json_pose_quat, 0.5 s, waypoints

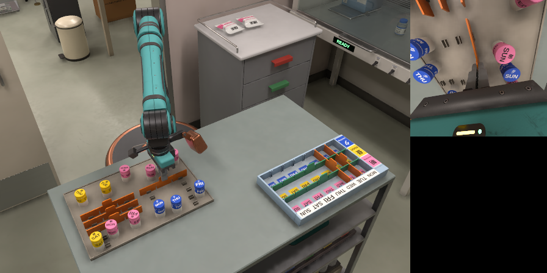R 590 -311 934, 0 0 -100, -99 12 0, 2. Base. Camera 1380 -734 1869, -60 46 -65, 62 79 -2
{"arm": {"position": [0.590, -0.311, 0.934], "rotation": [0.002, -0.663, 0.749, 0.000], "gripper": 0.002}, "base": [0.000, 0.000, 0.000]}

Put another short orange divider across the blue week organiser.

{"arm": {"position": [0.593, -0.306, 1.005], "rotation": [-0.001, -0.663, 0.749, 0.002], "gripper": 0.000}}
